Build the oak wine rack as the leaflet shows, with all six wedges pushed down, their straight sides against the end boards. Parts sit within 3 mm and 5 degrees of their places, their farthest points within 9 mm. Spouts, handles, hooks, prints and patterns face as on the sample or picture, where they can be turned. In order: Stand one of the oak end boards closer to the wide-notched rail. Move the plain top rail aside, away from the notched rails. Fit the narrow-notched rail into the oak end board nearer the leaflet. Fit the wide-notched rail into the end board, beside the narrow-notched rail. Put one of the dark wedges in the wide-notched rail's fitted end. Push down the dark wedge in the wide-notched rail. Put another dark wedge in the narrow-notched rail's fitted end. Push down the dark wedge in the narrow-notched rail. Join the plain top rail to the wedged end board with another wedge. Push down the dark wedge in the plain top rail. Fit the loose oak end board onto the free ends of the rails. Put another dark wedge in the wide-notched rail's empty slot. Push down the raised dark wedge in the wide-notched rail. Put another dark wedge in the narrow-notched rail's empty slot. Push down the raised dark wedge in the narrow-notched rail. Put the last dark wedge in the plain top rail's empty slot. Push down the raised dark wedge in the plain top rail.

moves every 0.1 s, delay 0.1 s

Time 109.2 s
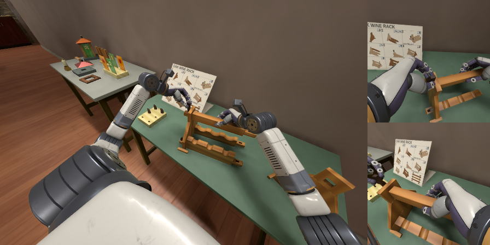C544 R544608365439575524536499593023t515526624i520564626m504564625r487563622l472561609e588602256 L505593382555579473461496408017t516469624i525437625m507437625r490458558l478459553e421603327 E540544

L502486499503496515500r500500504l500500503
L501490500503496515500r500500503l500500503
L501494499502496515500r500500502l500500502
L501494499502496515500t499495500i500505500m500506500r500501504l501501503
Rr500497499l502498500 L502496499502497513500
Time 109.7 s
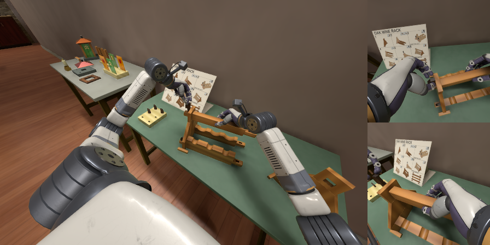C544 R544608365439575524536499593023t515526624i520564626m504564625r487563622l472561609e588602256 L505588382535592480469491405019t516470624i524436625m507436626r490459563l478460558e423591337 E540544

L501497500502498510500t500495500i500505500m500506500
L501499500t500495500i500505500m500506500
L500500500t500495500i500505500m500506500
L500502499500500500500t500495500i500505500m500506500
L500503499t500495500i500506500
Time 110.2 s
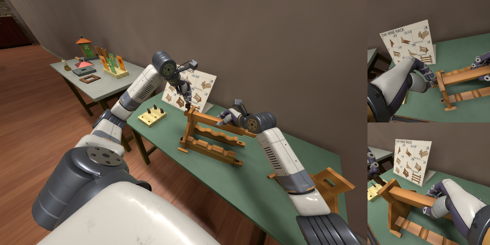C544 R544608365439575524536499593023t514526624i520564626m504564625r487563622l472561609e588602256 L505587382524595483473490404002t515462625i524444626m507446626r490460566l479461560e425588339 E540544

L500506499t500499500i500501500m499502499
L500508500t500494498i499504499m499504498r500500499l500500499
L501511500t501488496i499506498m499506497r500500497l500500497
L501514501t501484494i498508497m499509496l501500497
L501516500r500500497
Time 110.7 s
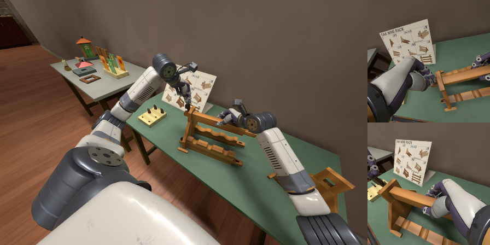C544 R544608365439575524536499593023t515526624i520564626m504564625r487563622l472561609e588602256 L505589383525595484473491404000t515460625i523450625m506449625r490460564l479461558e424589339 E540544

L501518500r500500497l501499497
L502520500i499504498r500500497
L503521501r500500497
Ri500481493l500498499 L503521500r500500497l500500498
L502520499
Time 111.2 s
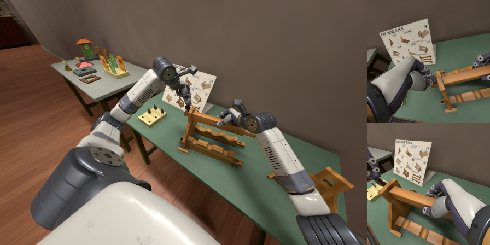C544 R544608366439575524536499593023t515526624i520564626m504564625r487563622l472561609e588602256 L505592383525596484473491404000t516458624i523450625m505447627r490460560l479460554e424591338 E540544

L502517498r500499497l500500498
hold
L502514498
Lr499499499l500499499
hold
L502516499
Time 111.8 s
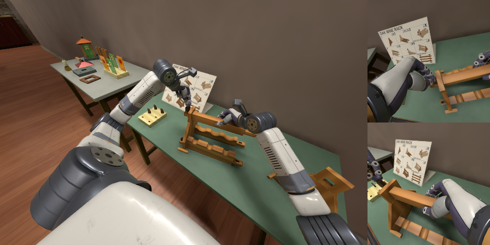C544 R544608365439575524536499593023t515526624i521564626m504564625r487563622l472561609e588602256 L505593383525596484473491404000t516458624i523450625m505447627r490459557l479459551e423591338 E540544

L502520499r500498499l500499499
L502522499
L501525499
L501525500
L500523500
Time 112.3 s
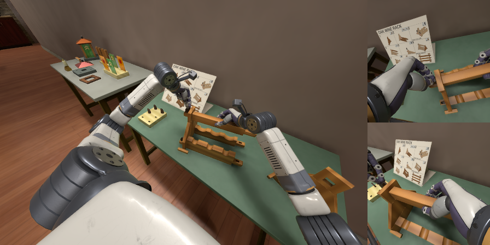C544 R544608366439575524536499593023t515526624i521564626m504564625r487563622l472561609e588602257 L505596383526595485473492404000t516458624i523450625m505447626r490457556l478458551e422592337 E540544

R500501502 L500524500
hold
hold
R500502503
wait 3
Rt500527491i499484495m500494498r501497499l500498500
R500502503t500512497i500493498m500497499r500499500l500499500
Rt500499500i500501500m500501500r500501500l500501500
Rt500497500i500503500m500503500r500503500l500503500
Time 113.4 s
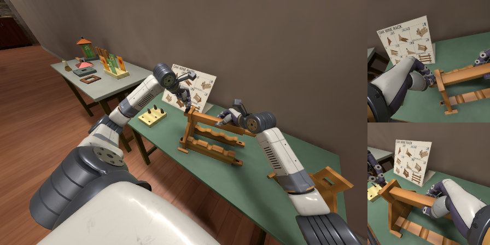C544 R544608366439575524536499593025t515525625i521565626m504565626r487564622l472562609e588602257 L505596384526595485473492404000t517458624i524450625m506447627r490457556l478458551e422592337 E540544

Rt500495500i500504500m500504500r500505500
Rt500488499i500514499m500510499r500515499l500519500
Rt500491500i500514499m500513500l500519499
R501503504i500509499m500509500r501509500l501514499
Rt500499500i500501500l500504499
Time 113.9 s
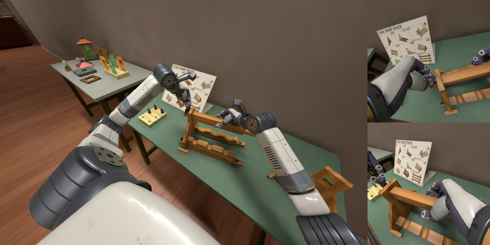C544 R544608366439575524536499593050t515514624i521580625m504578625r487579621l472582609e588602257 L505596384526595485473492404000t517458624i524450625m506447627r490457556l478458551e422592337 E540544

Rt500501500l500499500
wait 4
Rt500499500m500501500r500501500l500501500
R502496503
R504488502 L502524500
R506478501 L502525500
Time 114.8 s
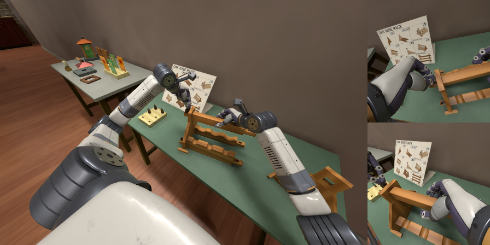C544 R545605365439575524536499593050t515515624i521579625m504579625r488580622l473582609e589601258 L505596384526595485473492404000t517458624i524450625m506447627r490457556l478458551e422593337 E540544

R508473501t500497500i500504500m500503500r500503500l500503500
R510474500t500485500i500516500m500515500r500515500l500514498
R513481498499499500500t500480500i500519500m500520500r500517500l500518496
R520489493499497500500i500515500r500515499 L502523500
R530493487500495501500r500508499 L502520501
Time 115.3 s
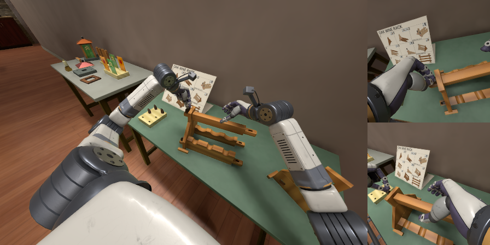C544 R551593362438575523534499594086t515496625i522598626m504598626r488597622l473598605e594596258 L505596384526595485473493404000t517458624i524450625m506447627r490457556l478458551e422593337 E540544

R541496479500494502500r500504500 L502518501
R550497473499493502500 L502515500
R553499470499491502500 L502514500
R554502469499490502500
R554504468499490503500
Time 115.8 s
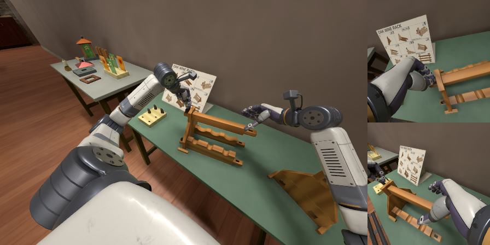C544 R574591347434573515522500598091t515494624i522599626m504600625r488601622l473599605e606596244 L505596383525595484473491404000t516458624i524450625m505447627r490457556l478458551e422592337 E540544

R553505467499491503500
R553505466500490502500
R553505466500490502500
R552505465499489502500
R550504465499489503500
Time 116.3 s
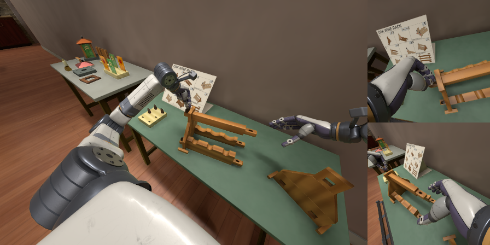C544 R600593328429571503505501600091t515494624i522599626m504600625r488601622l473599605e615594232 L505596383525595484473491404000t516458624i524450625m505447627r490457556l478458551e422592337 E540544

R550502463499488503500
R548500462499488503500
R547498461499487502500
R544498461499487503500
R538499464499486503500
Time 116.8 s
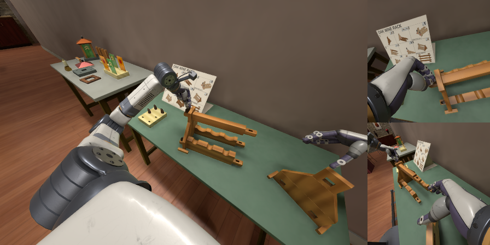C544 R624592307427567487483501599091t515494624i522599626m504600625r488601622l473599605e621586227 L505596383525595484473491404000t516458624i524450625m505447627r490457556l478458551e423592337 E540544

R530503469499486503500
R519510479499487502500
R510515487499489502500
R502518495499491502500
R499518499499493501500
